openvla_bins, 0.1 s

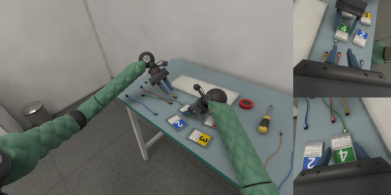R 229 64 902, -31 28 91, 75 -51 42, 69. L 124 -38 926, 59 80 8, -67 55 -49, 32. Camera 671, -16 -76 -63

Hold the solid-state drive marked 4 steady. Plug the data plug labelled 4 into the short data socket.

126 118 123 128 128 128 137 109 124 128 126 120 121 74
